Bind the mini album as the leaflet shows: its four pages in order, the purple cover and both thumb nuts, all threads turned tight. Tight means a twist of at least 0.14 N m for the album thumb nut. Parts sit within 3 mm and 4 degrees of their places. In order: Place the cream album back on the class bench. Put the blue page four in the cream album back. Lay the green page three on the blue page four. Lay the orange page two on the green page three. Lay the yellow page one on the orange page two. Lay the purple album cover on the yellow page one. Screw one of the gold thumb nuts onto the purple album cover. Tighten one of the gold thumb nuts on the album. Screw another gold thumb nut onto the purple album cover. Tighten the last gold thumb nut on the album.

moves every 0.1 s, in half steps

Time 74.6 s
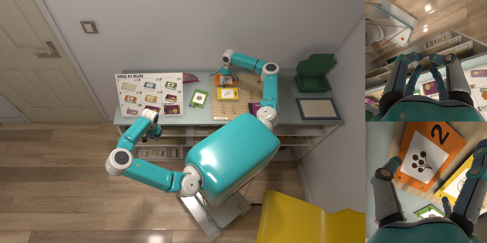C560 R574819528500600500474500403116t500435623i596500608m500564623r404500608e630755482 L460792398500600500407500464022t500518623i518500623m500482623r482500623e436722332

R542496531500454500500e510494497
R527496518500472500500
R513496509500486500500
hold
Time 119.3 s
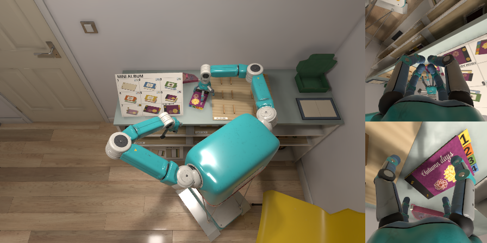C560 R539820497500600500402500521120t500433624i566500624m500566624r433500624e610758485 L492800420523590536404528491012t500513622i512500622m500488622r487500622e433723352

R604494530500460500500t500503499i498500498r503500499e590478495 L553516564508498495500t500496498i494500497m500506497r506500497
R609494532498458500500t500504500m500496500r504500500 L553518566508498495500t500499500i500500501m500500501r501500500
R609496532498460498500t500504500i496500500r504500500 L553518566510500495500t500495498i493500497m500507497r506500497e535520568
R607496534500460500500i495500500m500496500r505500500 L549516567510500495500t500492496i488500493m500512494r511500494
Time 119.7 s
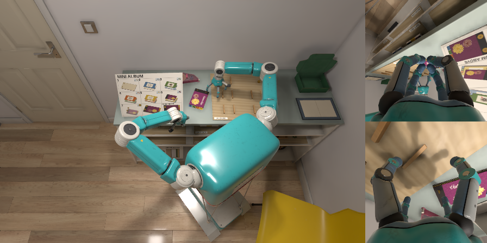C560 R562819504500600500400500491113t500437623i564500623m500563624r437500623e630754482 L504804434526587541405531493008t500511622i511500622m500489622r489500621e440727368

R609498532500458500500t500503500i495500500m500496500 L545516565510500495500t500501501i502500501m500498501r499500502
R609496532500458498500t500502500i495500500m500496500r505500500 L539518565510500493500t500504502r496500503
R607496532500458498500t500503500i496500500m500496500r504500500 L533518566510500493500
R609496532498458500500t500503500i494500500m500496500r505500500 L529518566510500495500e533530544
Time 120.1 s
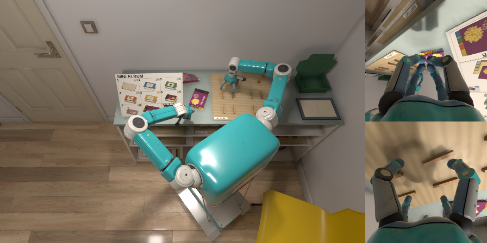C560 R582819511500600500407500464106t500440623i559500623m500559623r441500623e647751476 L512808447529584546407535495009t500512622i511500622m500489622r489500622e447734380

R607496532498460500500t500503500m500496500r504500500 L529516564508500495500
R607498534500458500500t500503500i494500500m500496500r505500500 L527516564508500495500
R607500534500458500500t500503500m500496500r505500500 L524516560508498495500
R607500532500458500500t500509500i494500500m500496500r505500500 L520512551508498497500
